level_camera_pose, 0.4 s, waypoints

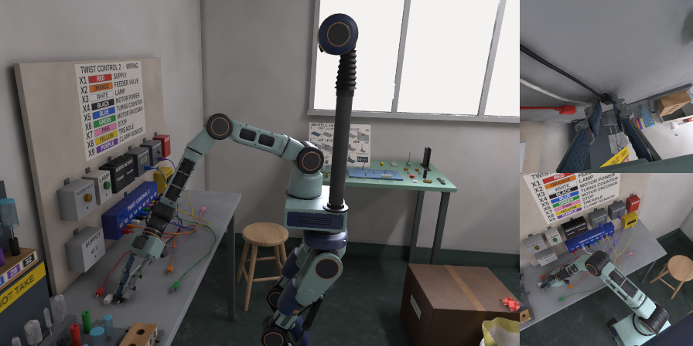R -409 718 1026, -31 64 -71, 91 0 -40, 24. Base. Camera 744, 1 30 95, 100 -2 0
R398679506469564429591500460024 B500500500

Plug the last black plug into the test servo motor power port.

R398679506469564430591500460000
